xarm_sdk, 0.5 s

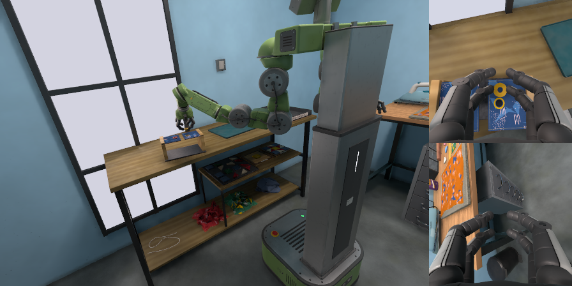R 54 -691 853, -52 -46 -72, 8 81 -58, 22, tips 18 -19 147, 18 19 146, -18 19 146, -18 -19 146. L 547 442 950, 55 -15 -82, -26 -97 0, 16, tips 18 17 146, 18 -16 147, -18 -18 147, -18 18 147. Base. Camera -543 818 1290, 82 -42 -38, -49 -86 -11
right.set_servo_cartesian([53.9, -690.9, 852.8, -140.9, -22.5, 157.0])
right.set_gripper_position(149)
right.move_thumb(18.4, -19.1, 146.9)
right.move_index(18.4, 19.0, 146.5)
right.move_middle(-18.4, 19.0, 146.5)
right.move_ring(-18.4, -19.0, 146.5)
left.set_servo_cartesian([547.3, 441.7, 949.9, -179.9, -34.9, -15.2])
left.set_gripper_position(111)
left.move_thumb(18.4, 16.5, 146.4)
left.move_index(18.4, -16.0, 146.6)
left.move_middle(-18.4, -18.2, 147.0)
left.move_ring(-18.4, 18.1, 146.9)
base.move(0.0, 0.0, 0.0)

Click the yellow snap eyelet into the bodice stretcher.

right.set_servo_cartesian([53.6, -690.9, 852.8, -141.0, -22.5, 157.0])
right.set_gripper_position(151)
right.move_thumb(18.4, -18.9, 147.1)
right.move_index(18.4, 19.3, 146.5)
right.move_middle(-18.4, 19.3, 146.5)
right.move_ring(-18.4, -19.4, 146.6)
left.set_servo_cartesian([520.1, 450.2, 935.9, -179.9, -34.9, -15.2])
left.set_gripper_position(110)
left.move_thumb(18.4, 16.1, 146.6)
left.move_index(18.4, -16.3, 146.7)
left.move_middle(-18.4, 3.7, 138.0)
left.move_ring(-18.4, -2.9, 138.9)
